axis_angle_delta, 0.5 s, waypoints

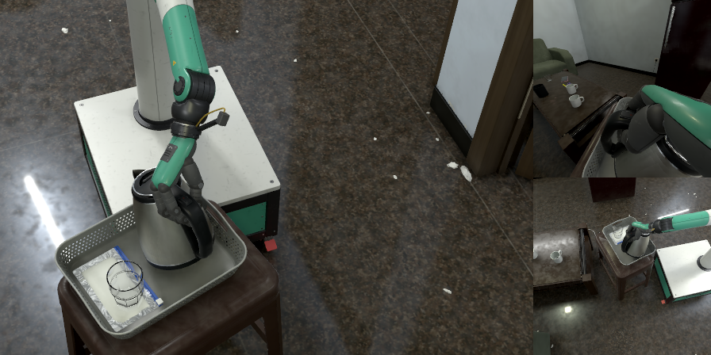R 553 -118 712, 52 16 -84, 31 -95 1, 0, tips 21 52 149, 30 67 153, 6 62 152. Camera 1616 -412 2230, -57 25 -78, 37 93 3

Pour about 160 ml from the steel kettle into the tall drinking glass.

position: 0.6 -1.1 4.7; rotation: 0.25 -0.95 -0.18 6.7; thumb: 0.4 2.1 -0.8; index: -0.1 -1.7 -0.6; middle: 0.0 -0.4 -0.2
